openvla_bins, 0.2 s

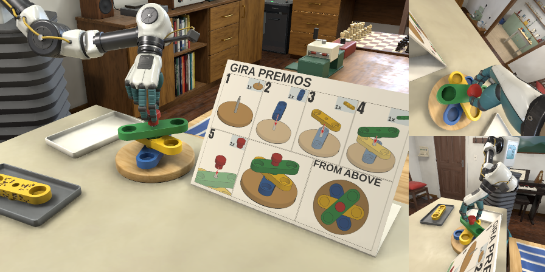R -125 -56 1029, 1 90 44, -17 44 -88, 30, tips 14 24 124, 24 69 126, 7 69 125, -10 43 56, -22 42 51. Base. Camera 544, 0 -90 -44

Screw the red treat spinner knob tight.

128 128 129 129 79 103 44 127 113 132 129 135 130 128 135 131 128 128 128 128 128 128 128 128 128
